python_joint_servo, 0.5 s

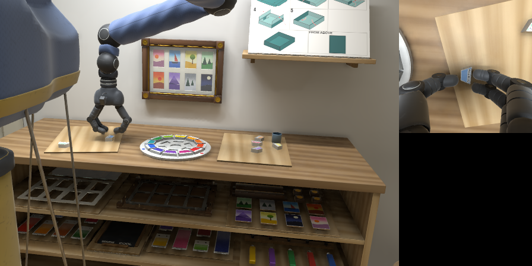R joints 81 27 -108 105 -71 -14 78, 656 -62 836, 0 0 -100, 1 100 0, 26, tips 0 -25 159, 15 24 160, -15 24 160. Torso joints 824. Base. Camera -689 -570 1263, 95 12 -29, 13 -99 3
arm.servo_j([1.414, 0.470, -1.877, 1.839, -1.238, -0.240, 1.360])
arm.gripper.move(0.026)
arm.move_thumb(0.000, -0.025, 0.159)
arm.move_index(0.015, 0.024, 0.160)
arm.move_middle(-0.015, 0.024, 0.160)
torso.move(0.824)
base.move(0.000, 0.000, 0.000)

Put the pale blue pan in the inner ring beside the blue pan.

arm.servo_j([1.413, 0.469, -1.877, 1.838, -1.236, -0.242, 1.359])
